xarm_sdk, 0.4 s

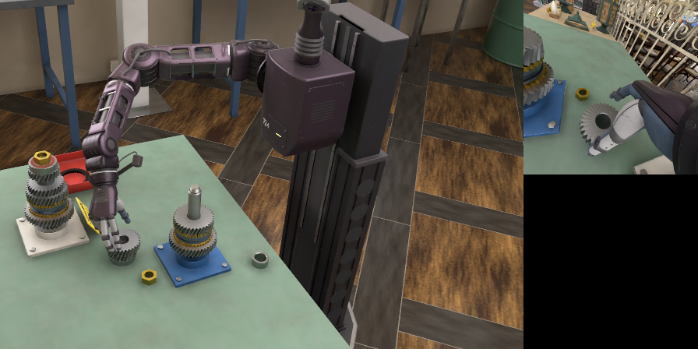R 533 43 71, -26 22 -94, 58 82 4, 81, tips 13 -11 103, 19 86 105, 5 90 105, -8 34 57, -18 32 51. Base. Camera 846 1045 992, -46 -68 -58, -86 50 10
arm.set_servo_cartesian([533.2, 43.0, 71.0, 177.7, -19.8, 145.5])
arm.set_gripper_position(850)
arm.move_thumb(12.9, -11.0, 102.9)
arm.move_index(19.4, 86.1, 105.3)
arm.move_middle(5.2, 90.2, 105.4)
arm.move_ring(-8.3, 33.6, 57.1)
arm.move_little(-18.1, 32.4, 50.6)
base.move(0.0, 0.0, 0.0)

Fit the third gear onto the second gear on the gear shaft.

arm.set_servo_cartesian([532.3, 42.4, 46.4, 177.7, -19.8, 145.5])
arm.move_thumb(13.5, -11.0, 103.2)
arm.move_index(19.7, 89.6, 104.4)
arm.move_middle(5.2, 90.0, 105.4)
arm.move_ring(-8.3, 33.6, 55.8)
arm.move_little(-17.9, 32.3, 50.5)
base.move(0.0, 0.1, 0.0)
